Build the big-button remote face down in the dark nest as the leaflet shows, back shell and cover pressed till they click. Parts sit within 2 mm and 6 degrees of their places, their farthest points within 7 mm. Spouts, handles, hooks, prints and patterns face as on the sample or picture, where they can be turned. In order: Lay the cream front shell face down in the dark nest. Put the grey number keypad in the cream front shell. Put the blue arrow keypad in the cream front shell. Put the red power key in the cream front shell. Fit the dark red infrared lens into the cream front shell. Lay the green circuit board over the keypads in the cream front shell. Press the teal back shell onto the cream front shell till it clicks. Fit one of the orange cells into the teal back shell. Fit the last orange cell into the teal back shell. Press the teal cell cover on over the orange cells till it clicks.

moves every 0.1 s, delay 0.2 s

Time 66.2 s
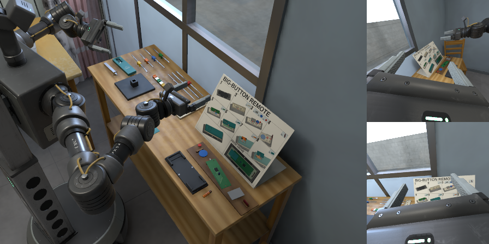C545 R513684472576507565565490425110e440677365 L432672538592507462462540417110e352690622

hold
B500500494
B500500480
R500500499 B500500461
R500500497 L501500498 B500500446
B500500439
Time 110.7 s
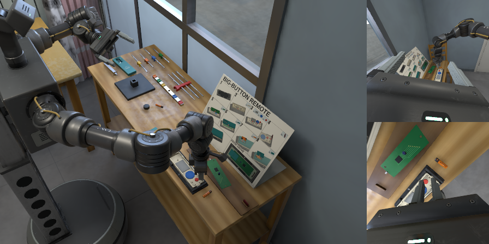C545 R519768438506600499491500400017e478677396 L443672514580507440443540428110e386690615

R529499484498518493500
R529500484498518493500
R528500484497518493500
R528500484497518493500
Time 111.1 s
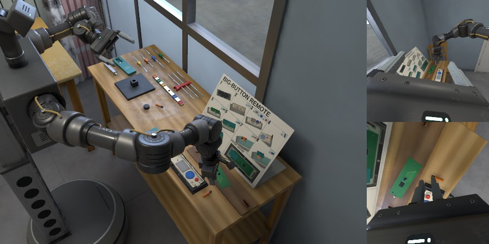C545 R530768431514599495466500406017e478678397 L443672514580507440443540428110e386690615

R528500485496518494500
R528500484496519494500
R529499485496518494500
R529499484495518494500
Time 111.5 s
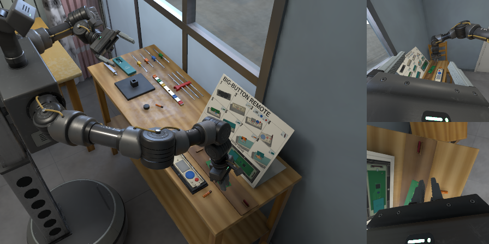C545 R542768425520597486444500417017e480680402 L443672514580507440443540428110e386690615

R529500484495518495500
R528503484494518495500
R526507485495517496500
R519511490496513497500
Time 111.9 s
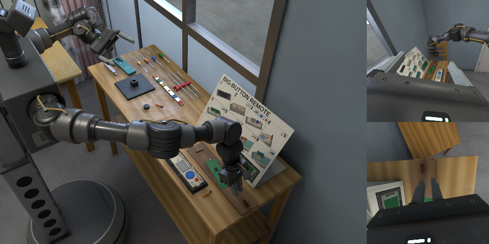C545 R552768419522595476427500432017e484682413 L443672514580507440443540428110e386690615

R512514494497507498500
R505511498498503499500
hold
hold
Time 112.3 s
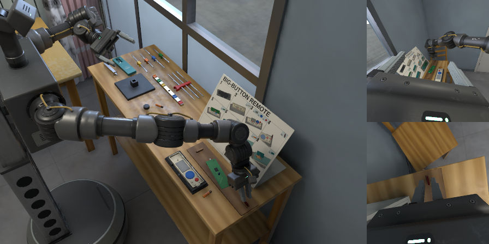C545 R560773415520592467415500447017e487691430 L443672514580507440443540428110e386690615

hold
R500504499
R500508499
R500511500
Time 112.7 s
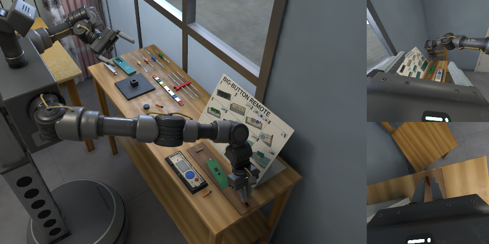C545 R560773415520592467415500447017e487693432 L443672514580507440443540428110e386690615

R500509500
R500506500
hold
hold
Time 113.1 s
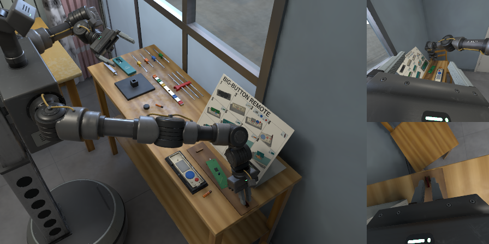C545 R560777414520592467415500447017e487696434 L443672514580507440443540428110e386690615

R499499500500500500483
hold
hold
R500500500
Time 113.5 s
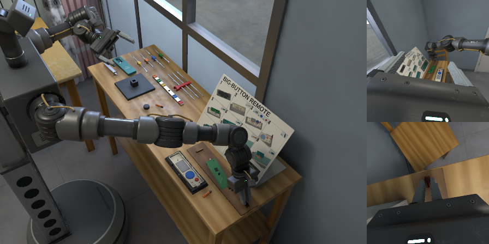C545 R560777414520592467415500447007e487697434 L443672514580507440443540428110e386690615

hold
hold
R500495500
R500489500
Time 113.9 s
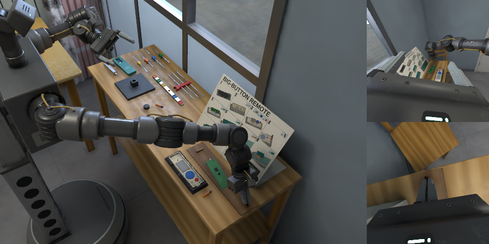C545 R560777414520592467415500447002e487697434 L443672514580507440443540428110e386690615

R499479500500499500500
R497473501500497500500
R491474504500491500500e496464461
R484481507500485500500
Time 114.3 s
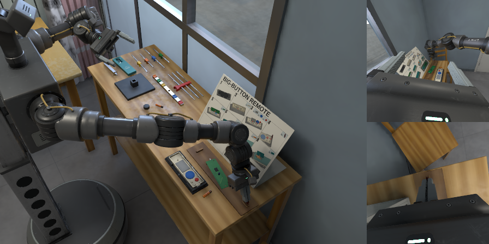C545 R560772415521592467416500446002e487693432 L443672514580507440443540428110e386690615

R479489508501481500500
R479496509501480500500
R479500510501480501500
R479501511500480501500
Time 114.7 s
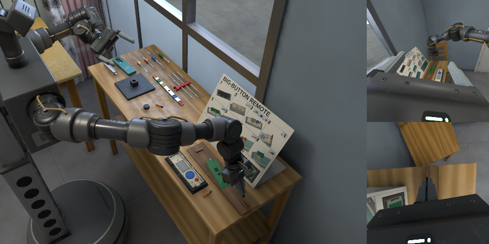C545 R554765417528592472428500430002e485681414 L443672514580507440443540428110e386690615

R479500511500480500500e486502466
R479499510500479500500
R479500509500479500500
R480500509500480500500
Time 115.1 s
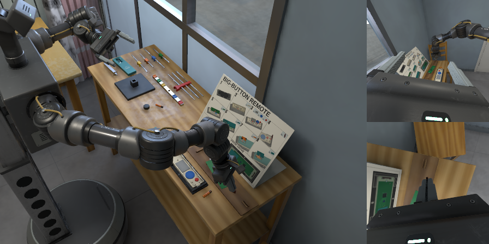C545 R546765421534592480450500413002e480679400 L443672514580507440443540428110e386690615

R480500510501480500500
R480499510501480501500
R479500509500480501500
R479500509500480500500
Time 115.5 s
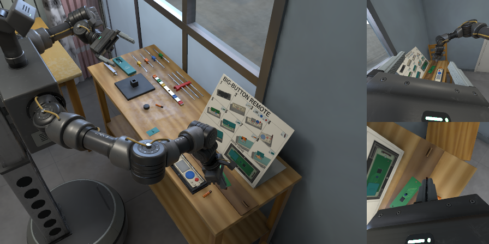C545 R538765425539592491477500403002e474680389 L443672514580507440443540428110e386690615

R480500510500480500500
R480500510500480500500
R480500510501480500500
R479500509501479501500
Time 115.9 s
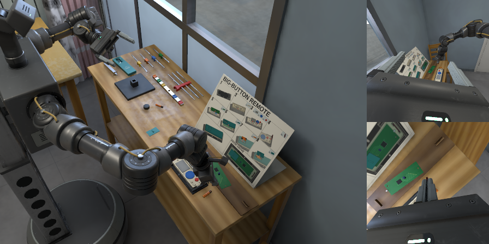C545 R530765429539592501504500400002e469682382 L443672514580507440443540428110e386690615

R479500509500480501500
R479501510500480500500
R480503510500480500500
R481506509500481500500
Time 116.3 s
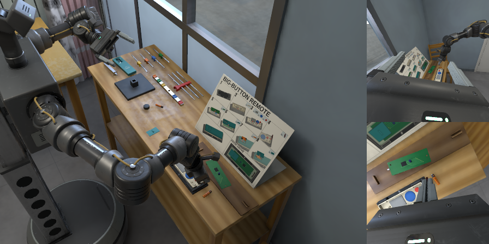C545 R521765433537592512532500405002e464684375 L443672514580507440443540428110e386690615

R485511506500486500500
R490514504500491500500
R496510502
hold
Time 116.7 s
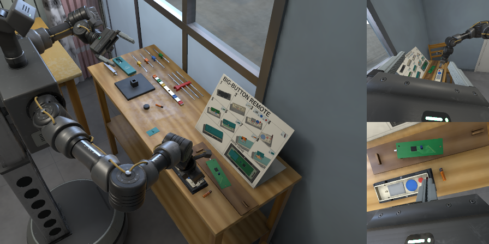C545 R515768436534592520553500415002e461686372 L443672514580507440443540428110e386690615

hold
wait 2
R500502500
R500504500500499500500
R500507500
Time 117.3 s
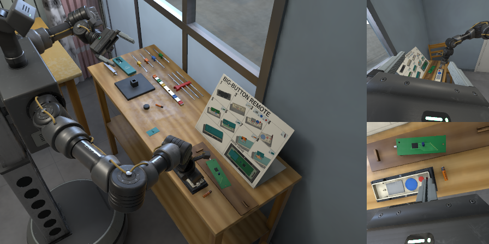C545 R514770436533592521554500416002e461686372 L443672514580507440443540428110e386690615

R500508500
R500508500
R500507500
R500505500
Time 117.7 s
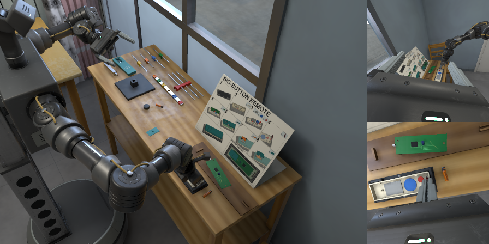C545 R514772436533592521555500417002e461687372 L443672514580507440443540428110e386690615

R500503500
hold
hold
R499500500500500500510
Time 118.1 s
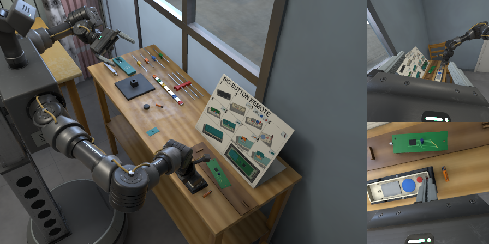C545 R514775436533592521555500417002e462687372 L443672514580507440443540428110e386690615

hold
hold
hold
hold
hold
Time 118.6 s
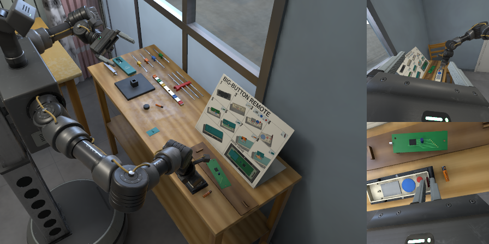C545 R514775436533592521555500417012e462687372 L443672514580507440443540428110e386690615

R500495501
R502490502
R510484506501498501500
R521482512501495502508
R533486519502493503500
R540495524502491503500
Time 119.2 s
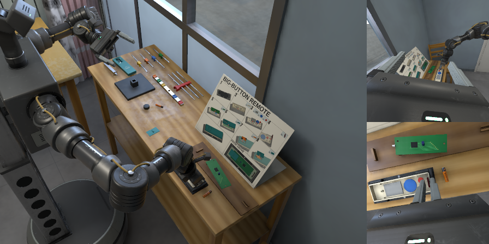C545 R515772437532592522556500417012e462687373 L443672514580507440443540428110e386690615

R543503526502491503500
R540507524501491502500
R527512517501494501500
R513515508
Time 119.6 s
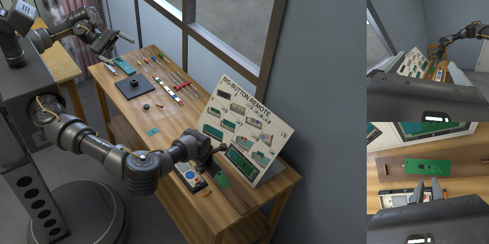C545 R530769445525593528565505424020e472684385 L443672514580507440443540428110e386690615

R504512501500499500500
hold
hold
hold
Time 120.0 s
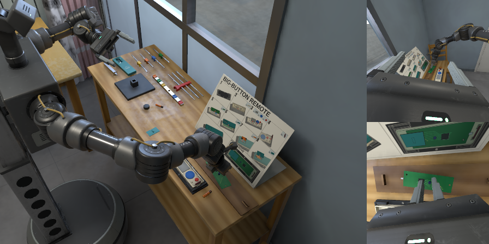C545 R538774450522593530569507428020e477686393 L443672514580507440443540428110e386690615

hold
R499504500
R499509500501500500500e500501502
R500511500
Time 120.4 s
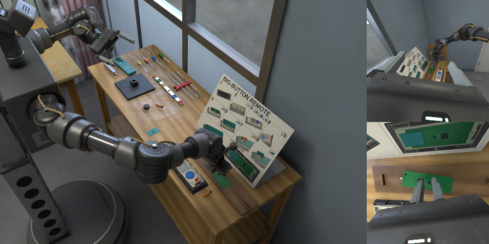C545 R538774450522593530569507428020e477686393 L443672514580507440443540428110e386690615

R501509500501500499500
R500506500
hold
hold
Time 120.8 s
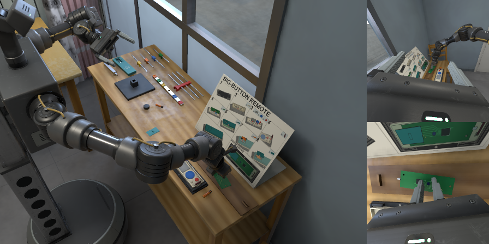C545 R538778450523592531569507428020e477687394 L443672514580507440443540428110e386690615

R500500500500500500479
hold
hold
hold
hold
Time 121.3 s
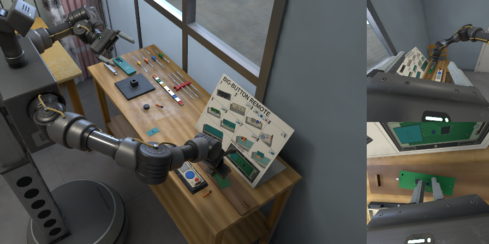C545 R538778450523592531569507428019e477687394 L443672514580507440443540428110e386690615

hold
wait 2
R499495500
R499488500
R499478501500502500500
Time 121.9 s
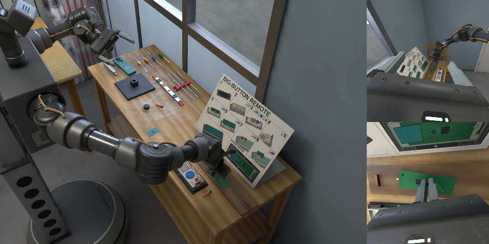C545 R538778450523592531569507428006e477687394 L443672514580507440443540428110e386690615

R498473501500504500500
R496475501499510500500
R493481501499516500500
R491489501499520500500
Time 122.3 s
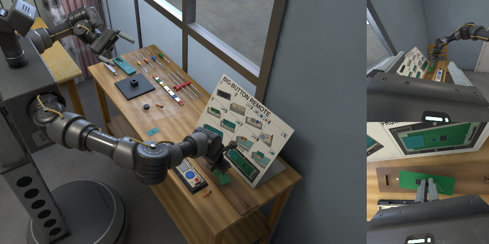C545 R537770450524592530566507426006e476684392 L443672514580507440443540428110e386690615

R491494501500521500500
R491497501500521500500
R491498501500521500500
R490499501499521500500
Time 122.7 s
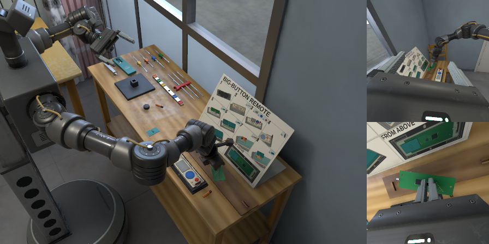C545 R534766450532592522544506410006e475683390 L443672514580507440443540428110e386690615

R491500501499521500500e505495510
R491500502499521501500
R491500502500521501500
R490500501499521500500
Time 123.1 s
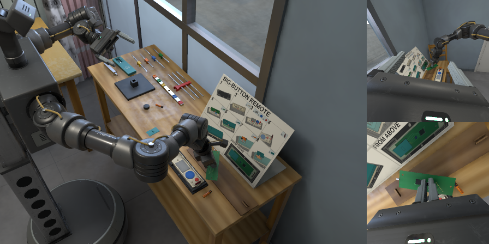C545 R530765451536592511516506402006e476682392 L443672514580507440443540428110e386690615

R490500501499521500500
R491499501499521500500
R491500502500521501500
R491500502500521501500
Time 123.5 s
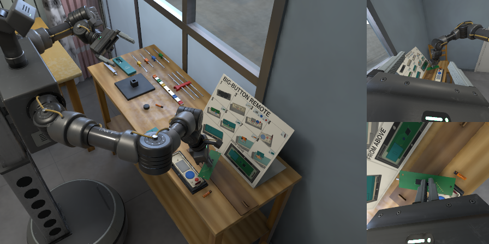C545 R527765451538593500487505401006e479681398 L443672514580507440443540428110e386690615

R491500501500521500500e507491521
R490500501499521500500e507487524
R490499501499521500500e506484525
R490499501499521501500e506488526
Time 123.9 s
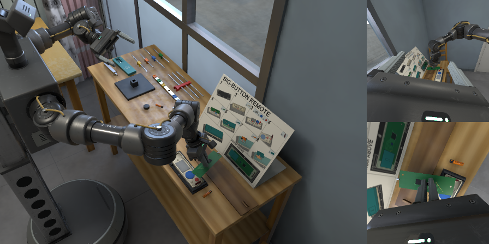C545 R523765452536593489460505409006e482679405 L443672514580507440443540428110e386690615

R491499502500521501500e505490524
R491500501500521501500e504489523
R491500501500521500500e503490521
R491500501500521500500e503493522
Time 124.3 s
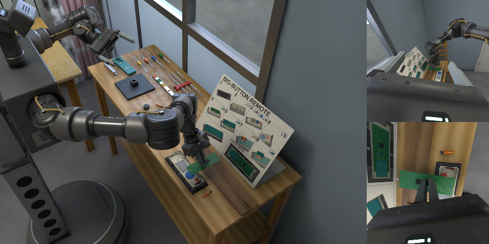C545 R519765452530593479435504424006e484674415 L443672514580507440443540428110e386690615

R491500502500521501500e502492521
R491500501500521501500e501492519
R490500501500521501500
R490499501499521500500e501496516
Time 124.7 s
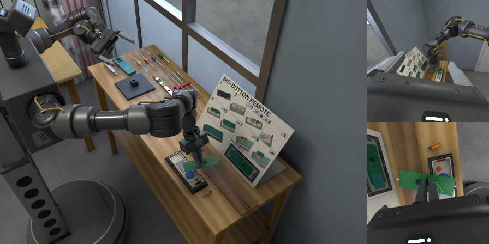C545 R516765453522593471416503446006e485670423 L443672514580507440443540428110e386690615

R491499501500521501500e501495516
R491499501500520501500
R491500501500520501500e500498510
R491500501500521500500e500497512
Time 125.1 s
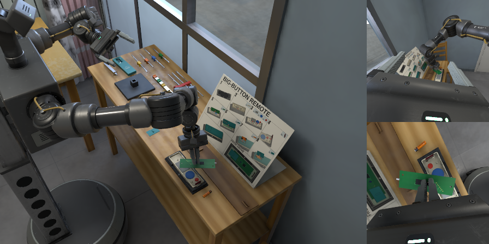C545 R512765453512593466404502473006e485668430 L443672514580507440443540428110e386690615

R491500501500521500500e500498509
R491499502500521501500e500500504
R490500501500521501500
R491500501500521500500
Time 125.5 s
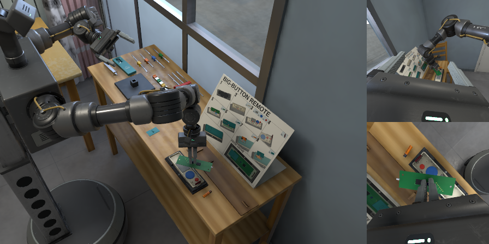C545 R508765454502593464400502501006e485667433 L443672514580507440443540428110e386690615

R491501501500520500500e500499502
R491502501500520501500e500498503
R490502501501521501500e500500499
R490504501501521500500
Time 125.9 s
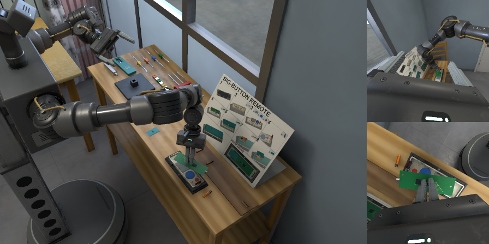C545 R505766454491593465404502530006e486669434 L443672514580507440443540428110e386690615

R491506500501520500500
R494510500500515500500
R496511501500509501500
R498508501500504500500
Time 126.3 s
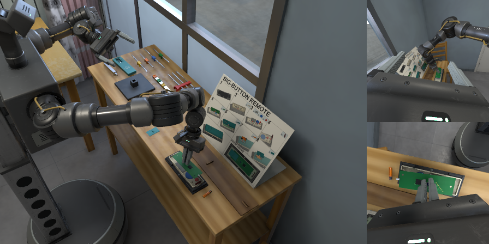C545 R501768454481593470417501555006e486670433 L443672514580507440443540428110e386690615

hold
hold
R500499500500500500500
hold
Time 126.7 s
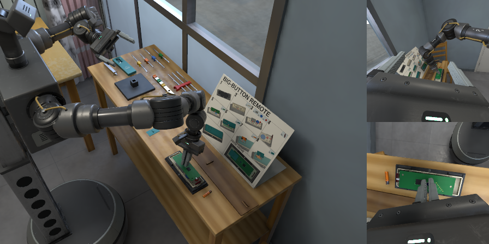C545 R501770455479593471420501560006e486673432 L443672514580507440443540428110e386690615

R500501500
R499503500
R499506500
R500508501500500501500
